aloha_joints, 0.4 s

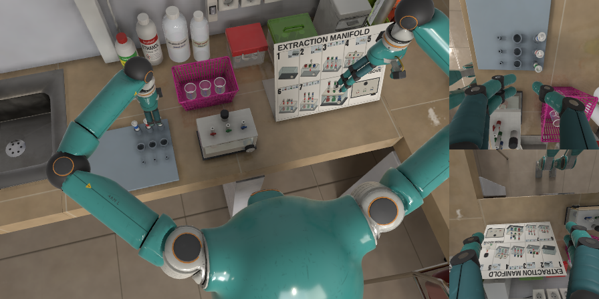R joints 133 94 -75 103 121 -115 -45, 386 -333 386, 0 1 -100, 0 100 1, 126, tips 0 -75 146, 12 74 147, -12 74 147. L joints 108 72 -76 95 -79 92 45, 528 258 191, 2 1 -100, 100 -2 2, 25, tips 0 22 146, 12 -21 147, -12 -20 146. Torso joints 434. Base. Camera -47 169 1156, 38 -10 -92, -23 -97 1
[1.883, 1.265, -1.320, 1.651, -1.381, 1.600, 0.788, 0.20, 0.000, 0.022, 0.146, 0.012, -0.021, 0.147, -0.012, -0.020, 0.146, 2.322, 1.639, -1.305, 1.792, 2.118, -2.011, -0.777, 1.00, 0.000, -0.075, 0.146, 0.012, 0.074, 0.147, -0.012, 0.074, 0.147, 0.434, 0.000, 0.000, 0.000]

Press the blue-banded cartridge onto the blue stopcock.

[1.792, 1.227, -1.345, 1.349, -1.403, 1.598, 0.517, 0.20, 0.000, 0.022, 0.146, 0.012, -0.021, 0.147, -0.012, -0.020, 0.146, 2.323, 1.639, -1.304, 1.792, 2.118, -2.011, -0.776, 1.00, 0.000, -0.075, 0.146, 0.012, 0.074, 0.147, -0.012, 0.074, 0.147, 0.434, 0.000, 0.000, 0.000]
